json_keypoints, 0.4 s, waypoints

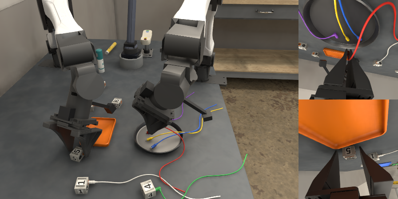R 524 8 15, 57 -11 -82, 17 98 -1, 48. L 450 185 49, 2 -57 -82, 99 12 -6, 6. Camera 897 274 464, -80 -17 -57, -21 98 -1
{"right": {"points": [456.2, 21.8, 112.7, 518.3, -24.8, 15.2, 530.1, 41.7, 14.3]}, "left": {"points": [447.8, 252.9, 148.1, 462.9, 186.3, 48.6, 437.6, 183.3, 50.0]}}

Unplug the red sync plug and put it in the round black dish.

{"right": {"points": [454.0, 19.7, 116.5, 516.1, -26.9, 19.0, 527.9, 39.6, 18.1]}, "left": {"points": [447.7, 252.9, 148.5, 460.1, 186.1, 49.0, 440.3, 183.7, 50.2]}}
